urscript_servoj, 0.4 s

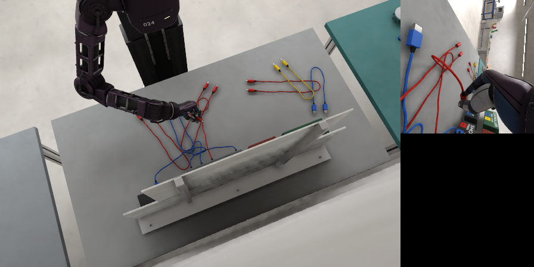R joints 15 30 -44 109 68 -53 -104, 385 29 944, 57 41 -71, -59 81 -1, 3, tips 13 28 105, 13 50 105, 5 38 53, -8 36 47, -18 35 43. Torso joints 823. Base. Camera 780 -96 2058, -29 9 -95, 37 93 -2
servoj([0.2585, 0.5224, -0.7730, 1.9013, 1.1829, -0.9315, -1.8188])
rq_move(246)
set_thumb([0.013, 0.028, 0.105])
set_index([0.013, 0.050, 0.105])
set_middle([0.005, 0.038, 0.053])
set_ring([-0.008, 0.036, 0.047])
set_little([-0.018, 0.035, 0.043])
set_torso([0.823])
set_base([0.000, 0.000, 0.0000])

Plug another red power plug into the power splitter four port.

servoj([0.2718, 0.5027, -0.5910, 1.9630, 0.9084, -0.9384, -1.4004])
rq_move(255)
set_thumb([0.014, 0.044, 0.099])
set_index([0.016, 0.035, 0.099])
set_ring([-0.008, 0.035, 0.047])
set_little([-0.018, 0.034, 0.044])
set_base([0.000, 0.000, -0.0001])
